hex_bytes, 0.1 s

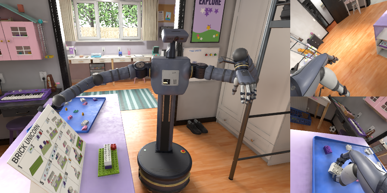R -608 590 996, 0 100 0, -80 0 61, 28, tips 15 23 125, 24 66 126, 7 66 126, -10 40 66, -22 39 59. L 475 312 801, 0 100 0, 5 0 100, 96, tips 15 12 123, 21 -106 124, 4 -106 125, -13 -107 122, -28 -104 102. Base. Camera 614, 0 36 93, 100 0 0

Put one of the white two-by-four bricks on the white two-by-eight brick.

8017FF7E6800800800E348078507D87FA7D27EA7FF7D77EB800800800800800800800800800800800800000800800800800800800800800800800800800800800800800800800
